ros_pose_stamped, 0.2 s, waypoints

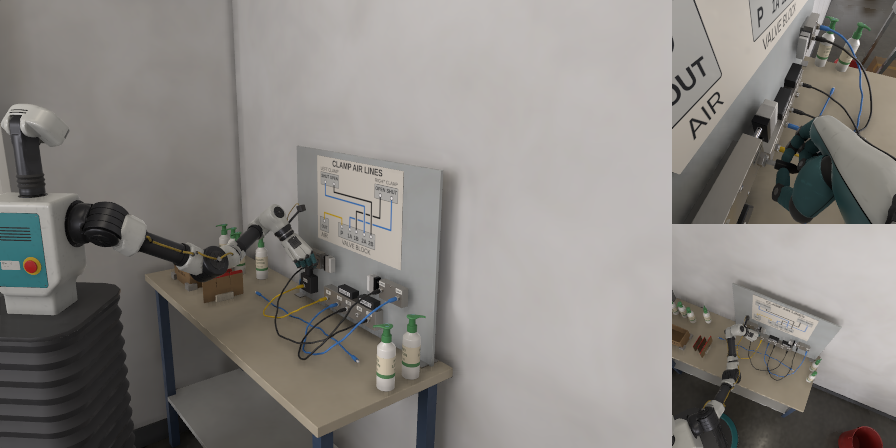R 472 -677 177, 42 -26 -87, -75 -63 -18, 1, tips 17 35 107, 19 56 108, 7 45 63, -10 43 56, -22 42 51. Base. Camera -1330 -900 809, 96 7 -26, 7 -100 0
pose: {position: {x: 0.4718, y: -0.6771, z: 0.1773}, orientation: {x: 0.867, y: -0.427, z: 0.256, w: 0.025}}
gripper: {position: 0.0007}
thumb: {thumb_x: 0.0166, thumb_y: 0.0348, thumb_z: 0.1067}
index: {index_x: 0.0185, index_y: 0.0564, index_z: 0.1079}
middle: {middle_x: 0.0066, middle_y: 0.0447, middle_z: 0.0628}
ring: {ring_x: -0.0100, ring_y: 0.0431, ring_z: 0.0558}
little: {little_x: -0.0218, little_y: 0.0419, little_z: 0.0510}
base: {forward: 0.0000, left: 0.0000, turn_left: 0.000}

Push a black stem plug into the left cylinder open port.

pose: {position: {x: 0.4721, y: -0.6772, z: 0.1793}, orientation: {x: 0.867, y: -0.427, z: 0.256, w: 0.025}}
gripper: {position: 0.0000}
thumb: {thumb_x: 0.0178, thumb_y: 0.0421, thumb_z: 0.1034}
index: {index_x: 0.0195, index_y: 0.0500, index_z: 0.1046}
middle: {middle_x: 0.0066, middle_y: 0.0444, middle_z: 0.0630}
ring: {ring_x: -0.0101, ring_y: 0.0434, ring_z: 0.0556}
little: {little_x: -0.0211, little_y: 0.0411, little_z: 0.0513}
base: {forward: 0.0000, left: -0.0001, turn_left: 0.000}
